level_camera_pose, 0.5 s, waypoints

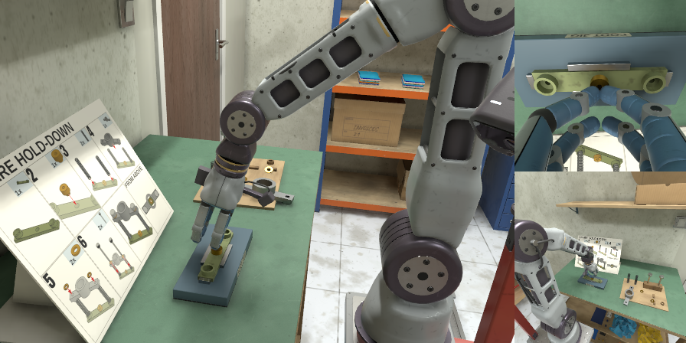R -76 469 718, -26 96 5, -18 0 -98, 0, tips 18 -7 147, 18 7 147, -18 9 147, -18 -8 147. Base. Camera 533, 1 42 91, 100 -3 0
R481617430474596505482500402000t500500500i500500500m500500500r500500500 B500500500

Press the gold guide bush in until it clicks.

R481620430t500510496i500486494m500488496r500513496
